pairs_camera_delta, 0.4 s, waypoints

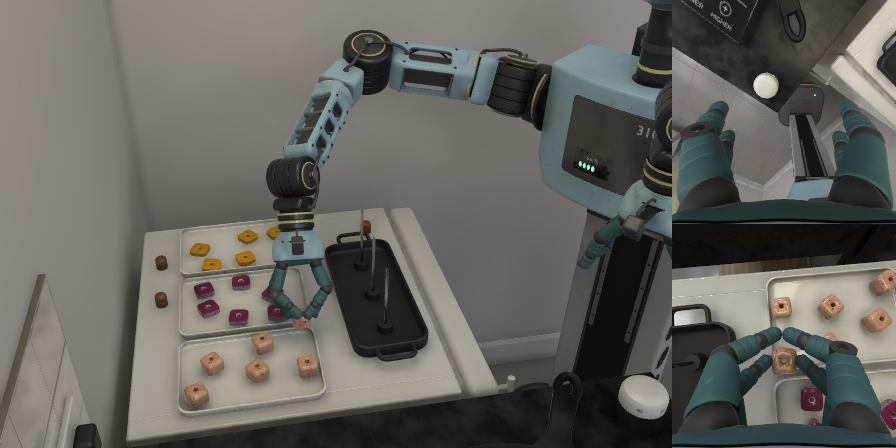R -56 144 1152, 6 100 2, -100 6 -7, 0, tips 19 -10 128, 19 6 126, -19 21 130, -19 -21 131. L 385 65 886, 1 83 56, -71 -38 59, 112, tips 19 66 131, 19 -66 131, -19 -66 131, -19 66 131. Base. Camera 837, -1 -83 -56

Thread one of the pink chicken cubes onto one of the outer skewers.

R: position x=+49 y=-122 z=+32 rotation rx=-0.2 ry=-2.9 rz=-1.7 thumb thumb_x=+0 thumb_y=+0 thumb_z=+0 index index_x=+0 index_y=-1 index_z=+0 middle middle_x=+0 middle_y=-15 middle_z=-5 ring ring_x=+0 ring_y=+16 ring_z=-5 | L: position x=+1 y=-1 z=+1 rotation rx=-0.1 ry=+0.0 rz=+0.0
